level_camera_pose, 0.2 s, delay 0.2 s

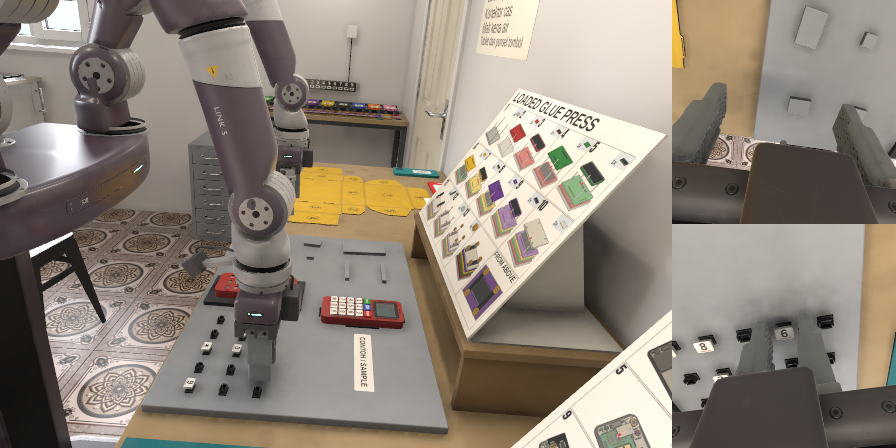R -69 402 472, 0 100 0, -3 0 -100, 24. L -75 331 899, 1 100 0, -3 0 -100, 94. Base. Camera 1274, 3 39 92, 100 -7 0
R483601368500600500497500400024 L481583475501600500497500400094 B500500500

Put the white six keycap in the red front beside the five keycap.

R483601368500600500497500400013
